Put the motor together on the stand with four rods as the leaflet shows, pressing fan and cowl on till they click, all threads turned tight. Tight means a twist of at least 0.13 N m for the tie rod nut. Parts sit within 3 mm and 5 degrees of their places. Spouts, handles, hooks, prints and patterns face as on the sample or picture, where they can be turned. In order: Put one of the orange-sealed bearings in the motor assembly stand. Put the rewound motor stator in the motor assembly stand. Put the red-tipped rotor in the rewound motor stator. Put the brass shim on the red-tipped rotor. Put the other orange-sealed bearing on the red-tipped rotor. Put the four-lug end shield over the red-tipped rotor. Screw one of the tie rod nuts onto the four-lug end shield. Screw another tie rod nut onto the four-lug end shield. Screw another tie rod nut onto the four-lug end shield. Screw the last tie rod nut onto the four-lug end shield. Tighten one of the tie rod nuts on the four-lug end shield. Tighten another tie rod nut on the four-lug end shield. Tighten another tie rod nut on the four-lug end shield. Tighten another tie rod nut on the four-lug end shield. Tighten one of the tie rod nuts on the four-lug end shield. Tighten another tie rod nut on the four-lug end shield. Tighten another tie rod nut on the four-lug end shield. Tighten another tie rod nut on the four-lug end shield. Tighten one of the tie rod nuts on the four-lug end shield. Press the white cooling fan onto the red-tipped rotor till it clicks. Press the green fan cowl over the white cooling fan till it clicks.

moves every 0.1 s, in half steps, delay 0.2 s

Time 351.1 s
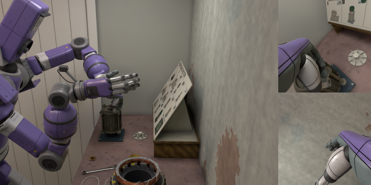C522 R485572464579482559559490420096t515488623i521606624m504606625r487607622e414655472 L469654568500600500454500411001t518467606i519444608m506456570r490459561e420576601

L503500500500608500500t501493496m500500497r500499497
L503500500499606501500
L503500500500602500500i502508496m500500497r500499498e436532561
L501500499500596500500
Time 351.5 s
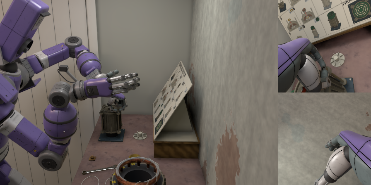C522 R485572464579482559559490420096t515488623i521606624m504606625r487607622e414655472 L470654568500600501404500471001t518466606i518443608m506456566r490459558e407577617

L501500499499586501500m500499498r500499498
L501500499499576501500
L500500500499566501500
L501500499500566500500e506504500
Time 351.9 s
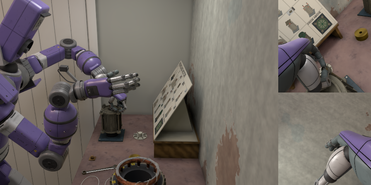C522 R485572464579483559559490420096t515488623i521606624m504606625r487607622e414655472 L470654568500600501407499538001t518466606i520443608m506456564r490458556e397582626

L501500499500566500500
L501500499500570500500
L501500499500574500500
L499500499500588500500e542532474
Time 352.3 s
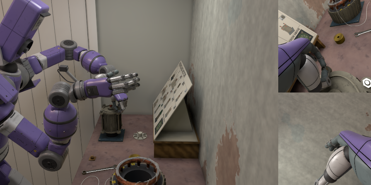C522 R485572464579482559559490419096t515488623i521606624m504606625r487607622e414655472 L470654568500600501436499577002t518466606i520443608m506455563r490457555e397583627

L499500499500600500500
L499500499500608500500
L499500499500608500500e571516430
L499500499500608500500
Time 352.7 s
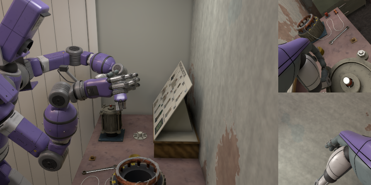C522 R485572464579483559558490419096t515488623i521606624m504606625r487607622e414655472 L470654567500600500499500600001t518466606i520443609m506455563r490457555e406591621

L497500500503608500500e566504413
L497500500503610500500
L497500500503608500500e546496418
L496500501503608500500
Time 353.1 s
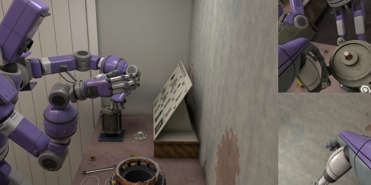C522 R485572464579483559558490419096t515488623i521606624m504606625r487607622e414655472 L470653567500600500571500570001t518466606i520443609m506455563r490457555e421594605

L497500503503606500500
L497500503503588500500e515488464
L499500501501562499500
L500500503501536499500
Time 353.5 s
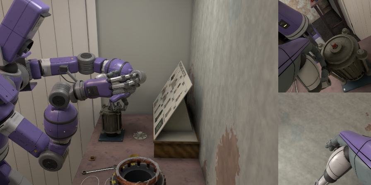C522 R485572464579483559559490419096t515488623i521606624m504606625r487607622e415655472 L469654567500600500600500501002t518466606i520443608m506455563r490457555e428594590

hold
hold
Lt501495497i500506496
L501498501t500498499i500502499
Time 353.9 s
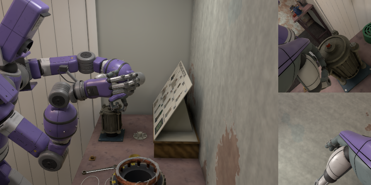C522 R485572464579482559559490419096t515488623i521606624m504606625r487607622e414655472 L469654567500600500598500479002t518466606i520443608m506455563r490457555e429592588

L500494500t500501500i500499500
L500492500500496500500t500502500
L500496500500478500500t500503500i500498500
L500500500500452500500t500503500i500498500
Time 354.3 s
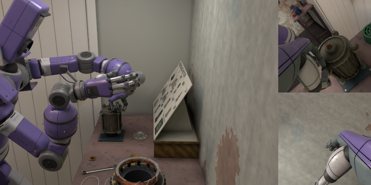C522 R485572464579483559559490420096t515488623i521606624m504606625r487607622e414655472 L469653567500600501598500479003t518467606i519442609m506455563r490457555e429592588

L501500499499424499500t500504500i500494500m500500502r500501502e489506527
L503500500499402499500t500501500i499495499m500501505r500501505
L503500500500394500500m500502507r500501505e472504560
L503502500499390501500m500501507r500501505
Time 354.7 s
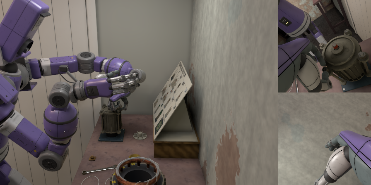C522 R485572464579482559559490420096t515488623i521606624m504606625r487607622e414655472 L469652567501600501598499522009t517471606i519438609m506456564r490458557e428593591

L504500502499388499500i499500500m500500505r500501505e445496588
L501500501499392499500m500499504r500501505
L500498503499390499500e428486587
L500500503497390497500
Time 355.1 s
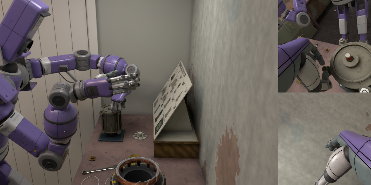C522 R485572464579482559559490420096t515488623i521606624m504606625r487607622e414655472 L470653567500600502551498586009t517470606i518436608m506457572r490459563e420593606

L500498503497390497500e422474569
L501498501499394499500
L501498501499410499500e455460529
L499500501499424499500
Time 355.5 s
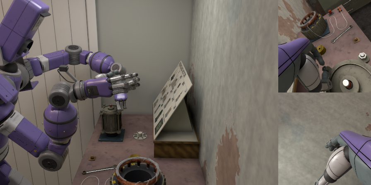C522 R485571464579482559559490420096t515488623i521606624m504606625r487607622e414655472 L470652568500600501473499596009t517470606i518436608m506456574r490460566e405590622

L499500501500432497500
L497498500499434499500
L496500498499438501500e491486503
L500500500500438500500e497520508
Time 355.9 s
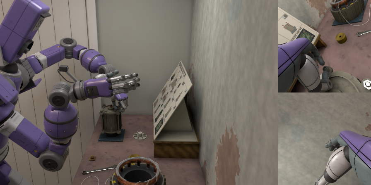C522 R485572464579482559559490420096t515488623i521606624m504606625r487607622e415655471 L470653568500600501425499566009t517470606i518436608m506456574r490460566e397581626

Re496500501 L501502501500430500500e504538507
L500500503499416499500e514544498
L500500503500400497500
L501496501500394497500
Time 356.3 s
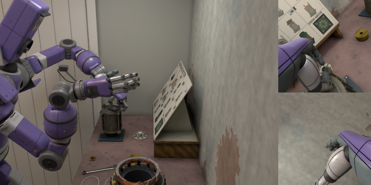C522 R485572464579482559559490420096t515488623i521606624m504606625r487607622e414655472 L470653568499600501403499523009t517470606i518436608m506456574r490460566e396582627

L500498500501392499500e572494440
L497500500500388500500
L497500500500390500500e573490420
L496502498501390501500
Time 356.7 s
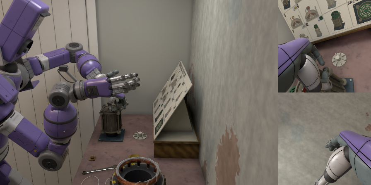C522 R485572464579482559558490419096t515488623i521606624m504606625r487607622e414655472 L470652569500600500415500447009t517470606i518436608m506456574r490460566e407586620

L497500497501388501500e559498419
L496504496500390503500e550480416
L499500496501398501500e539464419
L500496497503414500500e526472437
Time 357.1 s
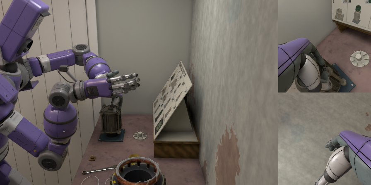C522 R485572464579483559558490419096t515488623i521606624m504606625r487607622e414655472 L469653568501600500480500402009t517470606i518436608m506456574r490460566e420585604

L500496500500440500500
L500500500500466500500
hold
hold
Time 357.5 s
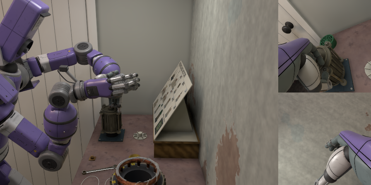C522 R485572464579483559559490419096t515488623i521606624m504606625r487607622e414655472 L469652568500600500536500407009t517470606i518436608m506456574r490460566e426581592

Li500501500
L500502500t500495500i501505500
hold
L500504500i501505500
L500504500500502500500t500502500i500505500
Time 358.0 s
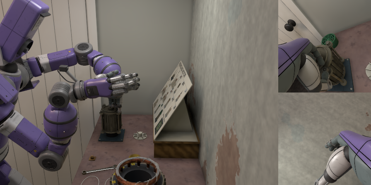C522 R485572464579482559559490420096t515488623i521606624m504606625r487607622e414655472 L469653568500600501537501407007t518469606i518437608m506456574r490460566e427582591

L500504503t500503500i500505500
L500504503500504500500t500501499i500501499e500492497
L500502500500522500500t501496498i501502498m500500499r500500499
L500500500500548500500t501492497i501504497m500500497r500500497
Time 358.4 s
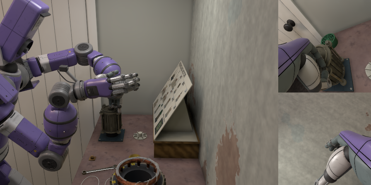C522 R485572464579482559559490420096t515488623i521606624m504606625r487607622e414655472 L469653568500600501537501407003t517468606i518443608m506456574r490460566e427582591

L500500503499576501500t501492497i501506497
L501500504500596500500i501508496m500500497r500500497e470476547
L501500504500606500500t500493497m500500497r500500497
L503500503500608500500m500500497e453482567
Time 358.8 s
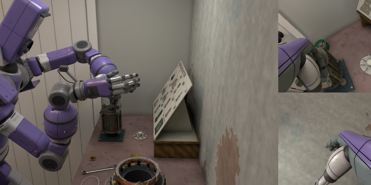C522 R485572464579482559559490420096t515488623i521606624m504606625r487607622e415655472 L469654568500600500504500400002t518466606i519443608m506456572r490460563e424579595

L503500503501608501500m500500497r500500497
L503500500500608500500m500500497e437510582
L503500500499608501500m500500497r500499497
L503500500499608501500e427530577
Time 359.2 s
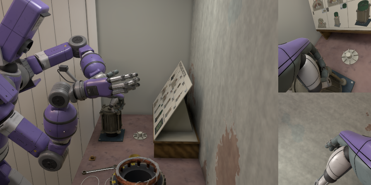C522 R485572464579482559559490420096t515488623i521606624m504606625r487607622e414655472 L469653568500600501432501427002t518466606i518443608m507456568r490460560e415575608

L503500500500604500500m500500497r500499498
L500500500500600500500
L500500500500590500500t500493496m500499498r500499499
L501500499497576500500
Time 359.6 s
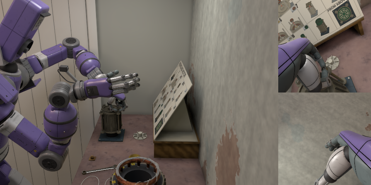C522 R485572464579483559559490420096t515488623i521606624m504606625r487607622e414655472 L470654568499600501400499497001t518466606i518443608m507456565r490459557e401580623

L503500500497568500500
L503500500500566500500
L503500500500564500500
L503500500500566500500
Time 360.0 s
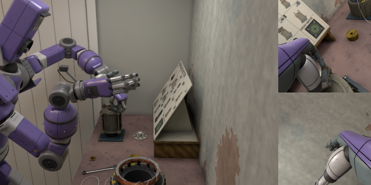C522 R485572464579483559559490420096t515488623i521606624m504606625r487607622e414655472 L470654568500600501416499554002t518466606i518443608m507455563r490458556e396581627

L501500499500572500500
L501500499499584501500
L501500499499596501500
L500500497500602500500e567522445
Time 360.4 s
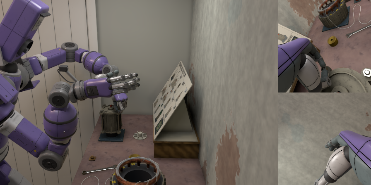C522 R485572464579483559559490419096t515488623i521606624m504606625r487607622e414655472 L470654568500600501452499588002t518466606i518443608m507455563r490458556e399588626

L499500499500606500500
L499500499501610501500
L499500499501608501500e573508411
L497500500501610501500
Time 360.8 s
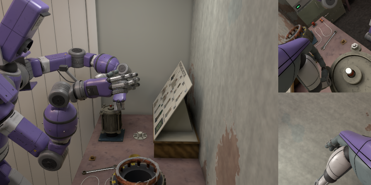C522 R485571464579482559558490419096t515488623i521606624m504606625r487607622e414655472 L470654567501600500524499597002t518466606i518443608m507455563r490458556e412593615

L497500500501610501500
L497500500504610502500e540494420
L497500500504606502500
L499500501503586500500
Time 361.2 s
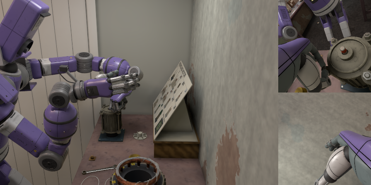C522 R485572464579483559558490419096t515488623i521606624m504606625r487607622e414655472 L470654567501600499586500551002t518466606i518443608m507455563r490458556e425595598

L499500501503560500500
L499500501503532500500e502488490
hold
hold
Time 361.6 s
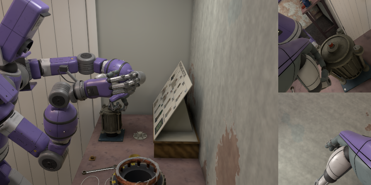C522 R485572464579482559559490419096t515488623i521606624m504606625r487607622e414655472 L469654567500600500599500490002t518466606i518443608m507455563r490458556e429594589

hold
L500498500t499496498i501506497
L500496500t500499499i500502499
L500494500t500501500i500499500
L500494500500496500500t500502500i500498500
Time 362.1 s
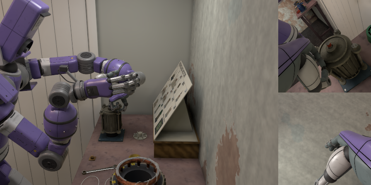C522 R485572464579483559559490420096t515488623i521606624m504606625r487607622e414655472 L469654567500600500599500485002t518466606i518443608m507455563r490458556e429593588

L500496500500478500500t500503500
L500498500500454500500t500503500i500497500
L503500500500424500500t500503500i499495500m500501505r500501504
L503502500499404499500t500501500m500501506r500501505e480506549
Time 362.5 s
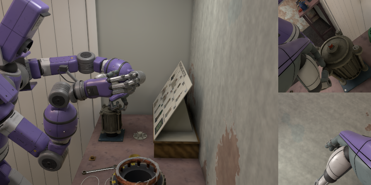C522 R485572464579482559559490420096t515488623i521606624m504606625r487607622e414655472 L469653567500600501600500492005t518468606i518441608m507455563r490458556e429593588

L503500500499392499500m500500506r500501505
L501498501500392500500m500500506r500501505
L503498503500390500500m500500505r500501505e444496586
L503500503499390499500i500500499
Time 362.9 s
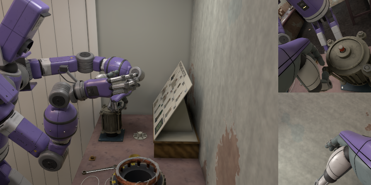C522 R485572464579483559559490420096t515488623i521606624m504606625r487607622e414655472 L470653567500600501584499554009t518470606i518436608m507456569r490459561e425594598

L501500501497390497500e427486586
L501500501499392499500m500500501
L500498503499394499500
L500500503499398499500e435468548
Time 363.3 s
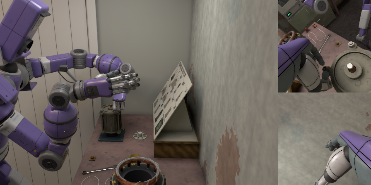C522 R485572464579483559559490420096t515488623i521606624m504606625r487607622e414655472 L470653567500600501519499598009t518470606i518436608m507456573r490460566e412593616

L499500501500410497500e451454530
L499498501500422497500
Re501500499 L499500501499432499500e482458504
L497500500497432500500e486466502
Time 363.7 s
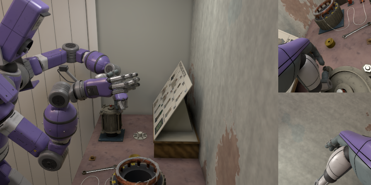C522 R485571464579482559559490420096t515488623i521606624m504606625r487607622e414655472 L470653568500600502447498585009t518470606i518436608m507456574r490460566e399586626

L497500500497434500500e493500507
Re499498499 L500500500500434500500e498526507
L501500501500424500500e508536500
L500500503501410499500
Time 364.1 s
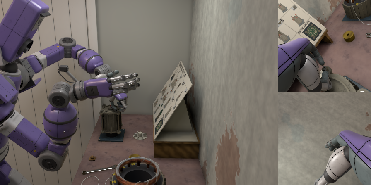C522 R485572464579482559559490420096t515488623i521606624m504606625r487607622e414655471 L470653568500600500414499550009t518470606i518436608m507456574r490460566e396581627

L500498503500400497500
L500498500500392497500
L500500500500392500500e574490435
L499500499500390500500
